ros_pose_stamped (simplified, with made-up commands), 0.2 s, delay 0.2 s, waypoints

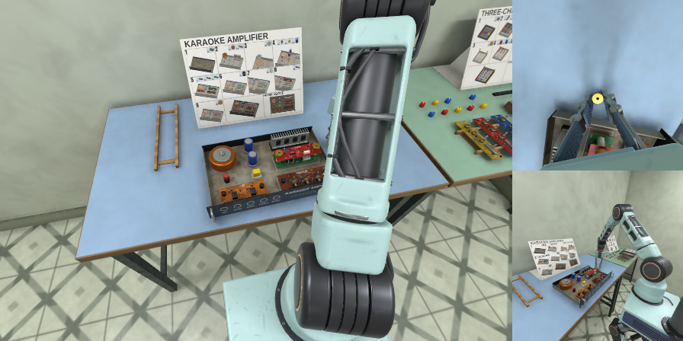R 491 -264 27, -1 0 -100, -86 -52 1, 24. Base. Camera -8 120 644, 58 -12 -81, -21 -98 0
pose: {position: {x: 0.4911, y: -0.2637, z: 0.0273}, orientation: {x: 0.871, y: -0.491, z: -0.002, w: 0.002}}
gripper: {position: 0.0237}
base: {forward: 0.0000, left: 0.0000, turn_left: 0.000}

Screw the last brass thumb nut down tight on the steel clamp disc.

pose: {position: {x: 0.4932, y: -0.2539, z: 0.0673}, orientation: {x: 0.895, y: -0.447, z: 0.002, w: 0.000}}
gripper: {position: 0.0008}
base: {forward: -0.0006, left: 0.0002, turn_left: 0.000}
